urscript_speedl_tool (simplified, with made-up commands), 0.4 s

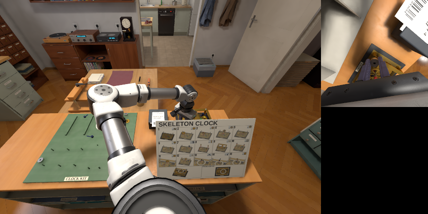R 134 585 448, 1 100 0, -74 0 67, 22. Base. Camera 664, 0 71 70, 100 0 0

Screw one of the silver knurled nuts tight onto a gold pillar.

speedl(in_tool([0.002, 0.000, 0.000, 0.00, 0.01, 0.30]), a=5)
rq_move(223)
set_base([0.000, 0.000, 0.000])
